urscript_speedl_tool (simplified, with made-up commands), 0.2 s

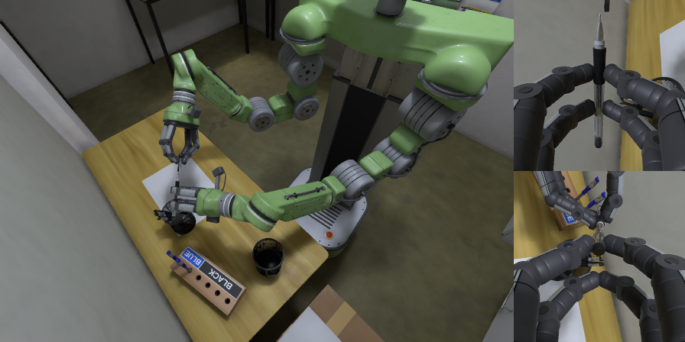R -241 530 422, -14 59 -80, -70 -63 -34, 5, tips 19 -11 146, 18 10 146, -18 5 145, -18 -6 145. L -237 577 331, -92 25 32, 38 78 49, 5, tips 19 10 146, 18 -11 146, -18 -10 146, -18 10 146. Base. Camera 805, -3 82 58, 100 4 0

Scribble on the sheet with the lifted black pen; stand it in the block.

right: speedl(in_tool([0.004, 0.006, 0.026, 0.00, 0.00, 0.00]), a=5)
right: rq_move(255)
right: set_thumb([-0.005, -0.025, 0.015])
right: set_index([0.005, 0.030, 0.020])
right: set_middle([0.000, 0.035, 0.025])
right: set_ring([0.000, -0.035, 0.020])
left: speedl(in_tool([-0.003, 0.001, 0.000, 0.02, 0.03, -0.03]), a=5)
left: rq_move(255)
left: set_thumb([0.000, 0.000, 0.000])
left: set_index([0.000, 0.000, 0.000])
left: set_middle([0.000, 0.000, 0.000])
left: set_ring([0.000, 0.000, 0.000])
set_base([0.000, 0.000, 0.00])
